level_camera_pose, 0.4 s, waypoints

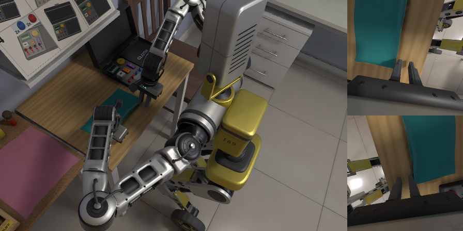R -37 905 656, -14 98 -12, -86 -6 51, 18. L -136 905 488, 4 98 18, 86 6 -50, 18. Base. Camera 939, 8 83 55, 100 -9 0
R491726414486598488414494551018 L466726372504598518586506450018 B500500500

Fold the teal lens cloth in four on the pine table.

R486721412496599489404500527068 L465718358506598517595500468018
